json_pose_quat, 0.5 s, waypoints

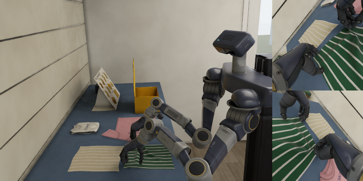R 518 -110 38, 6 3 -100, 93 36 7, 0, tips 16 45 122, 21 54 125, 4 55 125, -12 50 122, -28 52 109. L 542 65 28, 1 -1 -100, -94 35 -1, 56, tips 15 -11 124, 21 -82 125, 4 -82 125, -13 -83 121, -27 -84 109. Base. Camera 487 1208 728, 2 -96 -29, -100 -1 -4
{"right": {"position": [0.518, -0.110, 0.038], "rotation": [0.020, 0.563, 0.826, 0.029], "gripper": 0.000, "thumb": [0.016, 0.045, 0.122], "index": [0.021, 0.054, 0.125], "middle": [0.004, 0.055, 0.125], "ring": [-0.012, 0.050, 0.122], "little": [-0.028, 0.052, 0.109]}, "left": {"position": [0.542, 0.065, 0.028], "rotation": [0.003, -0.570, 0.822, -0.005], "gripper": 0.056, "thumb": [0.015, -0.011, 0.124], "index": [0.021, -0.082, 0.125], "middle": [0.004, -0.082, 0.125], "ring": [-0.013, -0.083, 0.121], "little": [-0.027, -0.084, 0.109]}, "base": [0.000, 0.000, 0.000]}

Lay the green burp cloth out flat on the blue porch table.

{"right": {"gripper": 0.001, "thumb": [0.017, 0.053, 0.119], "index": [0.020, 0.048, 0.122], "middle": [0.004, 0.054, 0.124], "ring": [-0.013, 0.050, 0.122]}, "left": {"position": [0.544, 0.064, 0.014], "thumb": [0.015, -0.011, 0.125], "little": [-0.027, -0.085, 0.109]}}
